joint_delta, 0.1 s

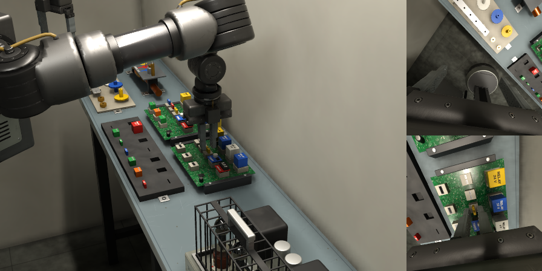R joints 101 33 -121 94 -65 8 -88, 550 -287 910, 0 0 -100, 85 -52 0, 16. L joints 122 28 -123 92 -72 28 151, 565 266 1086, 0 0 -100, 0 -100 0, 110. Torso joints 756. Base. Camera -451 -1056 1619, 69 54 -48, 61 -79 -2

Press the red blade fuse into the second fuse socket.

R523516512558481497536500 L500500500501500500501500 B500500500
